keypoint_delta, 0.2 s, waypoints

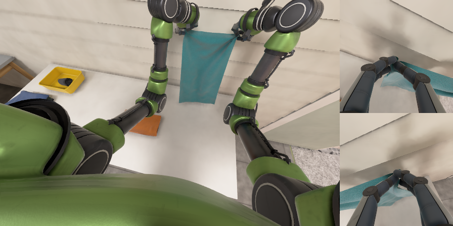R 313 281 562, 14 68 72, 91 20 -37, 0, tips 0 -4 146, 12 2 147, -12 11 146. L 83 281 608, 15 68 72, 98 -20 -1, 0, tips 0 3 145, 12 -9 148, -12 -18 145. Base. Camera 1610, 0 88 48, 100 0 0

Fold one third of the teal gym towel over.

R490474504498495506506496503t500510495i500492497m500493498 L489474504502496504502496504t500492496i500512496m500500500 B500499500
